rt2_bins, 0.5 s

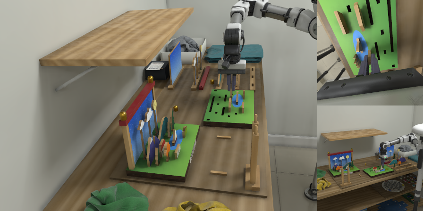R 608 224 86, 0 1 -100, 100 3 0, 7. Base. Camera 513 1434 635, 30 -84 -45, -95 -29 -9

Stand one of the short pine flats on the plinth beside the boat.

0 128 128 118 128 128 128 255 128 128 128
